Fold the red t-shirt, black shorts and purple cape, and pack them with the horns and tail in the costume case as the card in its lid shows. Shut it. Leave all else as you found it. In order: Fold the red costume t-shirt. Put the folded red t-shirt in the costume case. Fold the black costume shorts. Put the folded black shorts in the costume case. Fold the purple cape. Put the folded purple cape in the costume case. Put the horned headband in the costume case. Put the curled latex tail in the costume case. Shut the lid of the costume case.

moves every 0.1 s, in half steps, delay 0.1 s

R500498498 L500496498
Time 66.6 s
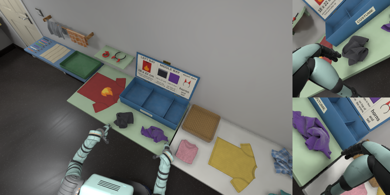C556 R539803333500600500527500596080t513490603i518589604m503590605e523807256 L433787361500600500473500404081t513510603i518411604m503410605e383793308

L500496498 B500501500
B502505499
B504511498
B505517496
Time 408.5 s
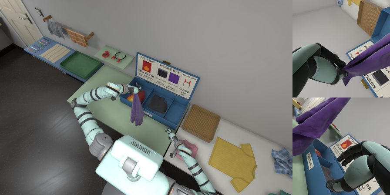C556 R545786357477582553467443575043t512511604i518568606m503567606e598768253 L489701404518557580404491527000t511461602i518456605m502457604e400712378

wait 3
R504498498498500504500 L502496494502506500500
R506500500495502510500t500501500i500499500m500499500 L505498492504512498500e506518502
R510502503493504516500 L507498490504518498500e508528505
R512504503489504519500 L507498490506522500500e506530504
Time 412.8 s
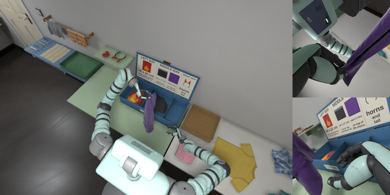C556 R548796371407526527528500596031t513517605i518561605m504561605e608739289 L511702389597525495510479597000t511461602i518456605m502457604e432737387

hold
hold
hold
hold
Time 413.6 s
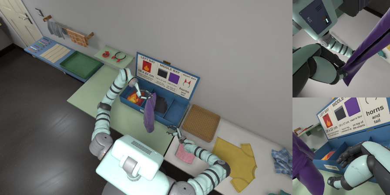C556 R548796371407526527528500596031t513517605i518561605m504561605e608739289 L511702389597525495510479597000t511461602i518456605m502457604e432737387

hold
R498498498496498506500
R496500498491498511500
R496500502489498517500
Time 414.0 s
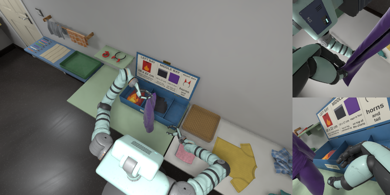C556 R548797371406523526527504596031t513517605i518561605m504561605e607738290 L511702389597525495510479597000t511461602i518456605m502457604e432737387

R494500502486496523500
R494500502484496527500
R494500502484496527500
R494502500484496525500
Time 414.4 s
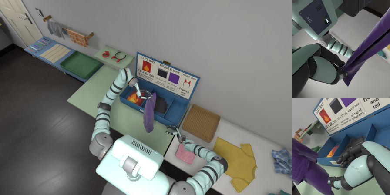C556 R547797371403509522523518596031t513517605i518561605m504561605e605737294 L511702389597525495510479597000t511461602i518456605m502457604e432737387

R492502501484496525500
R492502501486496527500
R492502501486498527500
R492502501484498527500
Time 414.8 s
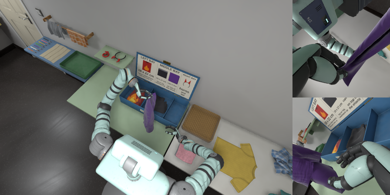C556 R545797372402489519514535593031t513517605i518561605m504561605e601739299 L511702389597525495510479597000t511461602i518456605m502457604e432737387

R492502499484496527500
R490500501484496527500
R490502501484496525500
R492502501484496525500
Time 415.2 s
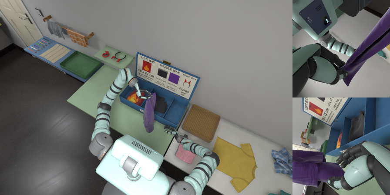C556 R543798373405473518504547588031t513517605i518561605m504561605e598741302 L511702389597525495510479597000t511461602i518456605m502457604e432737387

R490502501484496525500
R488502501486496525500
R488500501486498525500
R488502501486498527500
